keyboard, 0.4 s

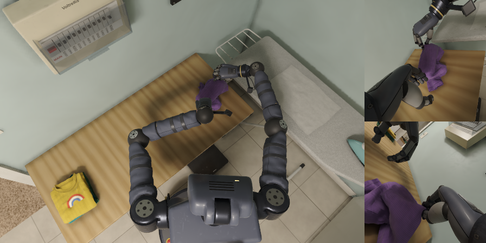R 183 1131 715, -44 86 26, -90 -43 -11, 0, tips 16 37 125, 21 51 126, 3 45 124, -13 47 122, -28 49 110. L 128 1128 519, 9 100 0, 0 0 -100, 40, tips 15 -20 124, 21 -74 125, 4 -74 125, -13 -75 122, -28 -77 109. Base. Camera 1266, 0 92 38, 100 0 0

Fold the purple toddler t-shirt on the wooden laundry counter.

R> a3 r20 w2 k5 q2 l5
